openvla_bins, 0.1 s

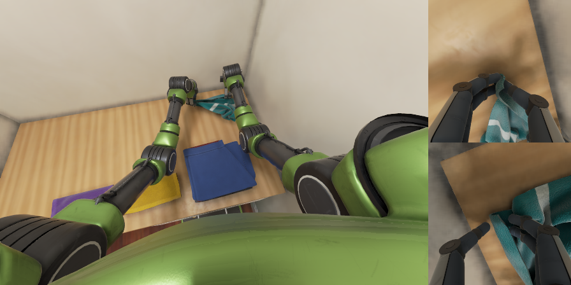R 78 -305 959, 0 38 93, 5 92 -38, 32, tips 0 -25 146, 12 23 146, -12 24 146. L -121 -239 915, 3 34 94, 32 -89 32, 0, tips 0 7 143, 12 -7 145, -12 -8 145. Base. Head -12 64. Camera 1582, 0 -44 -90

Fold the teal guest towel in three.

128 128 128 128 128 128 65 128 128 128 128 128 128 128 128 128 128 128 128 128 128 128 0 128 128 128 128 128 128 128 128 128 128 128 128 128 128
